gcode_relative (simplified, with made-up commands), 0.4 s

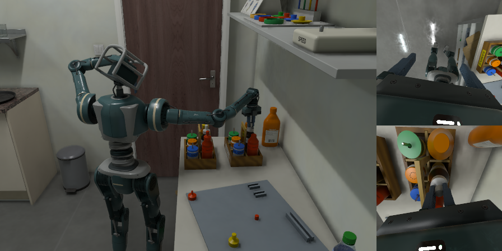R 395 -683 219, 1 -2 -100, 53 -85 2, 18. L 331 120 406, 0 -1 -100, 0 -100 1, 110. Base. Camera -1355 -755 982, 88 24 -41, 26 -97 -1

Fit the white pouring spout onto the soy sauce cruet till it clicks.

T1 G91 G1 X0.7 Y-0.4 Z20.1 A0.2 B-0.6 C0.4 S0.0
